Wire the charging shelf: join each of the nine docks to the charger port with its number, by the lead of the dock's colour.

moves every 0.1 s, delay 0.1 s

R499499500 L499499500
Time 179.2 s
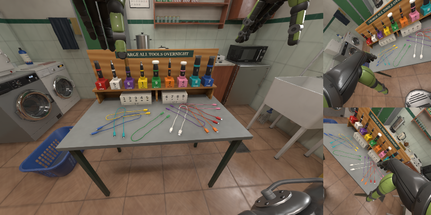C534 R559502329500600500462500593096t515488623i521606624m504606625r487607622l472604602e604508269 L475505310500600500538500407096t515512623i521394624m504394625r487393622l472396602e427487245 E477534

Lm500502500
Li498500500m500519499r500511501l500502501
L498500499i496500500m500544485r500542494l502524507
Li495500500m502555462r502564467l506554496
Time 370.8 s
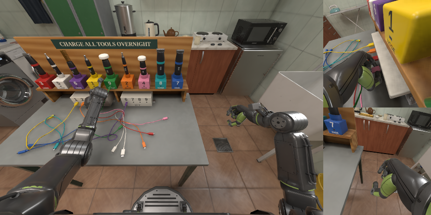C546 R581611336458589516528496596017t517525607i517569607m506544574r490540566l479539560e599615244 L384630384493590543600504509004t517465605i518438609m506454563r490456556l478459551e416604290 E500546

hold
L500499500
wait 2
Lt502485492i504519489
Lt499500500i500501500
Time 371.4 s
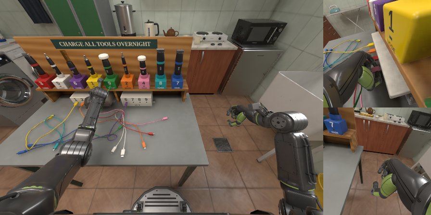C546 R581611336458589516528496596017t517525607i517569607m506544574r490540566l479539560e599615244 L384630384493590543600504509004t517465605i518438609m506454563r490456556l478459551e415604290 E500546

Lt500502500i500498500
Lt500504500i499495500
Lt500508501i499492499m500501503r500501502l500500501
Lt500509502i499493499m500502507r500502506l500501504
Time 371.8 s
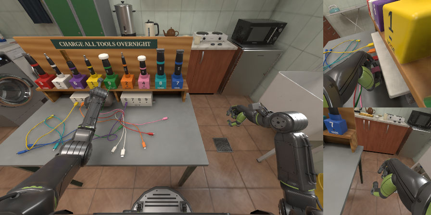C546 R581612336458589516528496596017t517525607i517569607m506544574r490540566l479539560e599615243 L385630384493590543600504508009t517469606i517436609m506454563r490456556l478459551e415604290 E500546

Lt500505501i499494499m500502507r500501504l500501503
Li499495499m500501507r500502506l501502505
Lt500499499m500500505r500501504l501500503
Lr500502503
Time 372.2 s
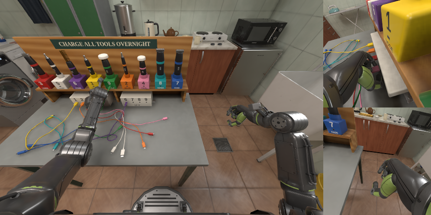C546 R581612335458589516528496596017t517525607i517569607m506544574r490540566l479539560e599615243 L385630384493590544600504508016t517475607i517432606m506457571r490459562l478460556e415604290 E500546

Li499496501m500500502r500500502l500500502
Lr500500502
L497500494i499496502
L496501488l501500501
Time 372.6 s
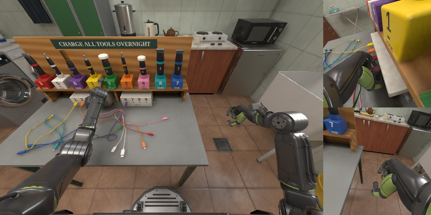C546 R581612335458589516528496596017t517525607i517569607m506544574r490540566l479539560e599615243 L385630384493590544600504508016t517475606i517431606m506457574r490460565l478460558e415605289 E500546

L495502484
L494502484i499497502e490507488
L496501489500500499500i500499501l500501501
Li500503500
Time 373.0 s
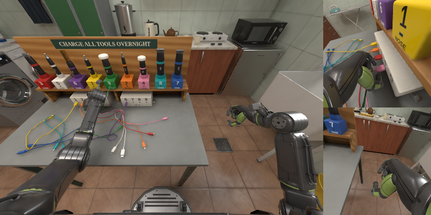C546 R581611335458589516528496596017t517525607i517569607m506544574r490540566l479539560e599615243 L384631379493590544600504508017t517475606i516428609m506457574r490459566l479460559e412608284 E500546

hold
Lt501494500i501507499
Lt501493500
L499499499t501493498i502508497m500500499r500500499l500499499
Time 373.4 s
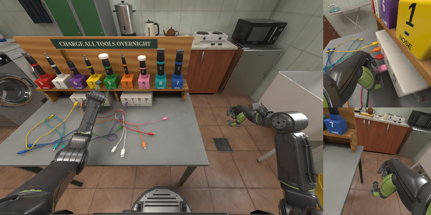C546 R581611335458589516528496596017t517525607i517569607m506544574r490540566l479539560e599615243 L384631378493590544600503508012t517472606i517433608m506457574r490459566l479461560e412608284 E500546

Lt500501500i501504500m500500501r500501500l500499500
Lt500495500i500504500
Lt500500501i500503501m500500501r500500501
Lt500498500i500503500l500501500
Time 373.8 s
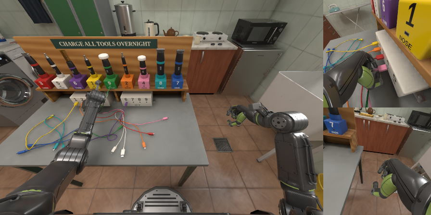C546 R581611335458589516528496596017t517525607i517569607m506544574r490540566l479539560e599615243 L384631378494590543600503508004t518467606i518439607m507457575r490460566l478460560e412608284 E500546

Lt501497498i501505498m500500499r500499499
Lt502485492i503515491m500500497r500500497l501500498
Lt503476484i505522483l501500497
Lt503475483i505523482m500500497r500500497
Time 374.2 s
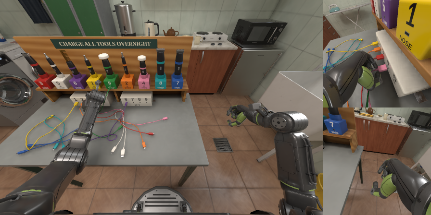C546 R581611335458589516528496596017t517525607i517569607m506544574r490540566l479539560e599615243 L384631378493590543600503508004t518467606i518440608m507457573r490460565l479461559e412608284 E500546

L500499501t503475484i505524483m500500497r500500497l501500497
L500499502t503476485i505523484m500500497r500500497
L501498503t504478486i505523485m500500497r500500497l501499498
L502497503t504480487i505521486m500500497r500500497l500500498
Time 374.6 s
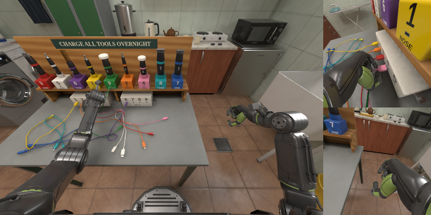C546 R581611336458589516528496596017t517525607i517569607m506544574r490540566l479539560e599615244 L383631379493590543600503508003t516466607i518440609m507457569r490460561l479461555e412607285 E500546

L502497503t504481488i505520487m500500497l500500498
Lt503483490i504518488m500500497r500499497l500500498
Lt504484491i504517489m500500497l500499498
Lt503485491m500499498
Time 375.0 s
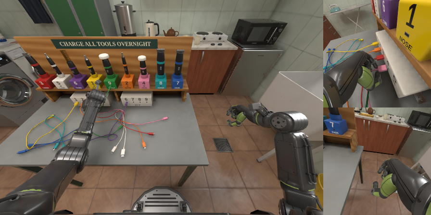C546 R581611336458589516528496596017t517525607i517569607m506544574r490540566l479539560e600615244 L384631379493590543600503508003t516466607i518440609m507457565r491459558l479460553e413607285 E500546

Lt503486492i503516490m500499498r499499499l500499499
L503497504m500499499l500499499
L505497505501500500500m500499499r499499499
L505497506501499500500
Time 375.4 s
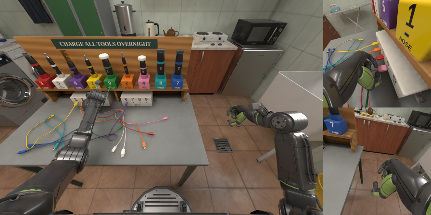C546 R582611336458589516528496596017t517525607i517569607m506544574r490540566l479539560e600615244 L384630379493590543600503509004t516467607i521440609m507456563r490458557l478459551e413607286 E500546

L503498506500499500500
L502498505500499500500
L503498504t505485492i500517489r500499499l500499500
hold
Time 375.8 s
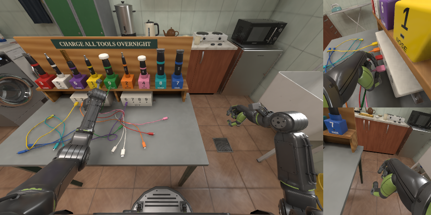C546 R581611336458589516528496596017t517525607i517569607m506544574r490540566l479539560e600615244 L384630380492590543599503511005t515467606i522439609m507455563r490458556l478459551e414606287 E500546

Lt506484491i501518488
hold
hold
hold
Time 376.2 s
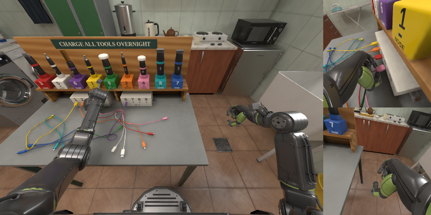C546 R581611336458589516528496596017t517525607i517569607m506544574r490540566l479539560e599615244 L385630380492590543599503511005t516467607i518440608m507455563r490457556l478458551e414606287 E500546

hold
Lt505482490
Lt505481490
L498499503i504518488
L496499504500499500500
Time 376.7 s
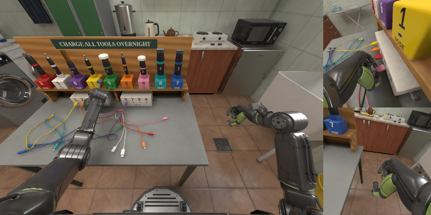C546 R581611336458589516528496596017t517525607i517569607m506544574r490540566l479539560e599615244 L385630380492590543599503511005t517468607i518440608m507455563r490457556l478458551e414606287 E500546

L496499505500498500500
L498499506501498500500
L498499506t506480489i504519488
L498498507501499500500i504519487
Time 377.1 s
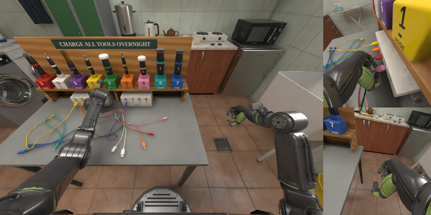C546 R581611336458589516528496596017t517525607i517569607m506544574r490540566l479539560e599615244 L384631381491590543599504513005t515468606i518440608m507455563r490457556l478458551e414606289 E500546

hold
hold
Lt505480489
Lt505479488i504520487
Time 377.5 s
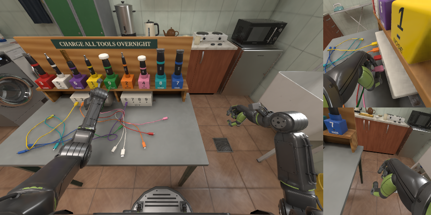C546 R581611336458589516528496596017t517525607i517569607m506544574r490540566l479539560e599615244 L384631382491590543599504514005t517467606i519440608m507455563r490457556l478458551e415605289 E500546

hold
L499498503
hold
hold
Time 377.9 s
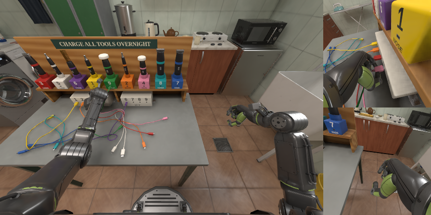C546 R581611336458589516528496596017t517525607i517569607m506544574r490540566l479539560e599615244 L384631382491590543599503514005t517467606i518440608m507455563r490457556l478458551e415605289 E500546

L499498502t505481490i504518489
L499499501t505483491i504516490
L499499500t504485492i503515491
Lt504486493i503514492
Lt503486494
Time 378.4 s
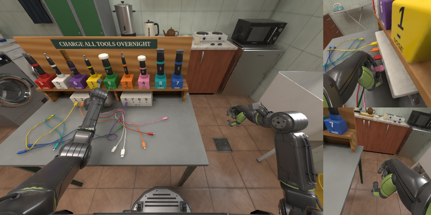C546 R581611336458589516528496596017t517525607i517569607m506544574r490540566l479539560e599615244 L384631381491590543599503513005t518467606i519440608m507455563r490457556l478458551e415605288 E500546

Lt503487494i502513493
hold
hold
L501497503500499500500t502485493i500515491
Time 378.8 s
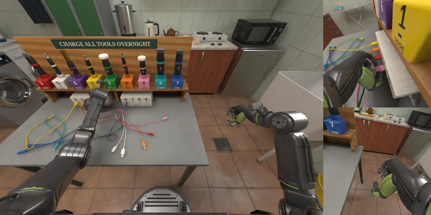C546 R581611336458589516528496596017t517525607i517569607m506544574r490540566l479539560e599615244 L384631381491590543599503514005t519467606i521440608m507455563r490457556l478458551e415606288 E500546

L501497505t502480490i501519487
L501496507501498500500t503480489i501520486
L501496508501498500500
L500496507501498500500i503519488
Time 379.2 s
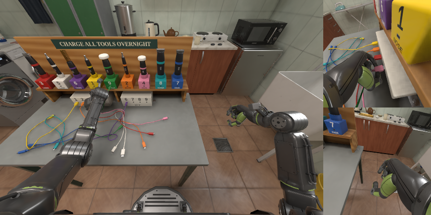C546 R581611336458589516528496596017t517525607i517569607m506544574r490540566l479539560e599615244 L384631382490590542599503517004t517467606i518441607m507455563r490457556l478458551e416604291 E500546

L500497507
L500497507501499501500
hold
Lt505480489
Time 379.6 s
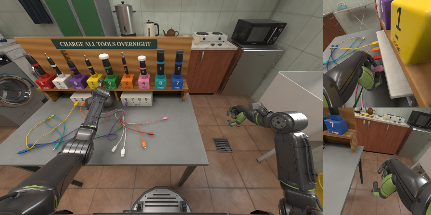C546 R581611336458589516528496596017t517525607i517569607m506544574r490540566l479539560e599615244 L385631383489590542598503519004t517467606i518440607m507455563r490457556l478458551e417604291 E500546

hold
L499497506t505481490i504518489
L499497504t505483492i503516491
L500498502t505484493i503515492
L500499500t505485493i503514492
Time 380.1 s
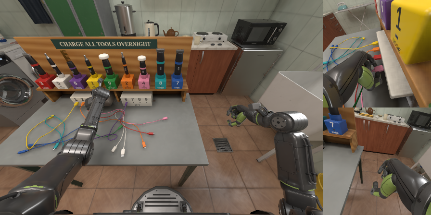C546 R581611336458589516528496596017t517525607i517569607m506544574r490540566l479539560e599615244 L385631382489590543598503518005t518467606i519440608m507455563r490457556l478458551e417604291 E500546

L500499499t504486494
L500499498t504487494i503513493
L500499498t503487494
hold
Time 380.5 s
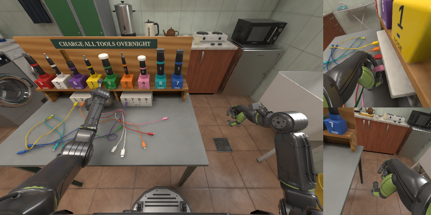C546 R581611336458589516528496596017t517525607i517569607m506544574r490540566l479539560e599615244 L385631381489590543598504518005t521467607i523440608m507455563r490457556l478458551e416605289 E500546

Lt501488494i498514491
hold
hold
L499495500500500500500t502485493i500515491
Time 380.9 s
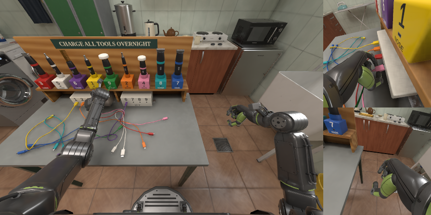C546 R581611335458589516528496596017t517525607i517569607m506544574r490540566l479539560e599615243 L385631381489590543598503518005t520467606i521441608m507455563r490457556l478458551e416605289 E500546

L498494501500499500500t502481490i501518488
L496494502500498500500
L496495502i504517489
L496495503501498500500
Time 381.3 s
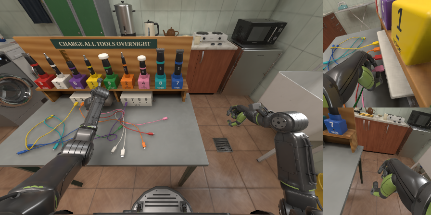C546 R581611335458589516528496596017t517525607i517569607m506544574r490540566l479539560e599615243 L384630381489590542598503519005t518467607i518441608m507455563r490457556l478458551e416604290 E500546

hold
L496496503
L496496503501499501500
hold
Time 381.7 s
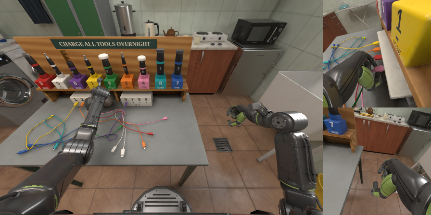C546 R581611336458589516528496596017t517525607i517569607m506544574r490540566l479539560e599615244 L384630382488590542598503521005t517467606i518441608m507455563r490457556l478458551e417603291 E500546

hold
L497497501t505483492i503516490
L498498500t505485493i503515491
L499498499i503514492
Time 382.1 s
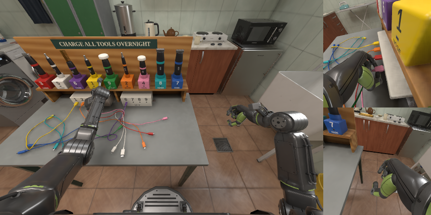C546 R581611336458589516528496596017t517525607i517569607m506544574r490540566l479539560e599615244 L385631382488590542598503521005t518467606i520440608m507455563r490457556l478458551e417604291 E500546

L500498499t504486494
L499499498t504487494i502513492
L499499497
Lt503487494
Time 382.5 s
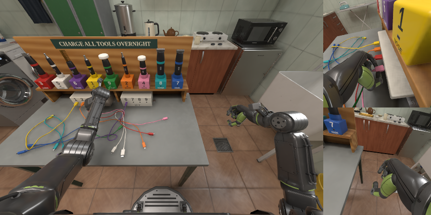C546 R581611335458589516528496596017t517525607i517569607m506544574r490540566l479539560e599615243 L385631381488590542598503521005t521468607i523440609m507455563r490457556l478458551e417605290 E500546

Li499514491
Lt500488495
Li499513492
Lt503487494i503511493
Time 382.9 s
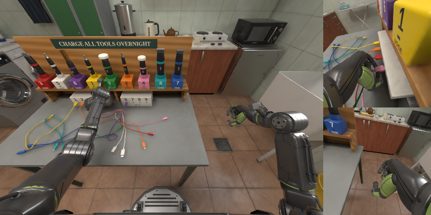C546 R581611335458589516528496596017t517525607i517569607m506544574r490540566l479539560e599615243 L385631381488590543598503521005t519468607i518441608m507455563r490457556l478458551e417604290 E500546

Lt502490496i502509495
L500498498t500497499i500503499
L501498498t499501500i498499500
Lt500503500i499497499
